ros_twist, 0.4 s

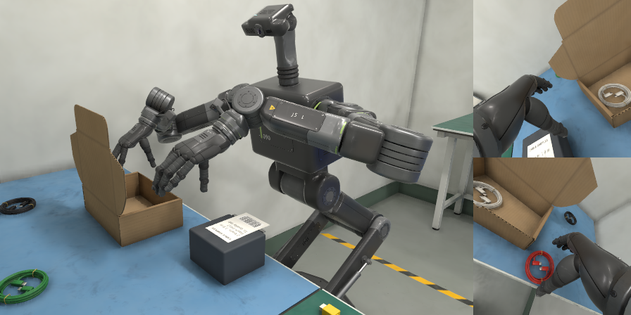R 490 -217 65, 0 0 -100, 100 2 0, 96, tips 15 -12 123, 21 106 124, 4 106 125, -13 107 122, -28 102 104. L 545 186 152, 24 -15 -96, -97 3 -25, 96, tips 15 9 124, 21 -103 125, 4 -103 125, -13 -103 122, -28 -101 104. Base. Camera 893 849 459, -57 -76 -31, -80 60 0

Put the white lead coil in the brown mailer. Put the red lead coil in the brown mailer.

right_twist: {linear: {x: 0.004, y: -0.003, z: -0.102}, angular: {x: 0.00, y: 0.00, z: 0.00}}
right_gripper: {position: 0.096}
right_thumb: {thumb_x: 0.000, thumb_y: 0.000, thumb_z: 0.000}
right_index: {index_x: 0.000, index_y: 0.000, index_z: 0.000}
right_middle: {middle_x: 0.000, middle_y: 0.000, middle_z: 0.000}
right_ring: {ring_x: 0.000, ring_y: 0.000, ring_z: 0.000}
right_little: {little_x: 0.000, little_y: 0.000, little_z: 0.000}
left_twist: {linear: {x: 0.002, y: -0.002, z: 0.000}, angular: {x: 0.00, y: 0.00, z: 0.00}}
left_gripper: {position: 0.096}
left_thumb: {thumb_x: 0.000, thumb_y: 0.000, thumb_z: 0.000}
left_index: {index_x: 0.000, index_y: 0.000, index_z: 0.000}
left_middle: {middle_x: 0.000, middle_y: 0.000, middle_z: 0.000}
left_ring: {ring_x: 0.000, ring_y: 0.000, ring_z: 0.000}
left_little: {little_x: 0.000, little_y: 0.000, little_z: 0.000}
cmd_vel: {linear: {x: 0.000, y: 0.000}, angular: {z: 0.000}}
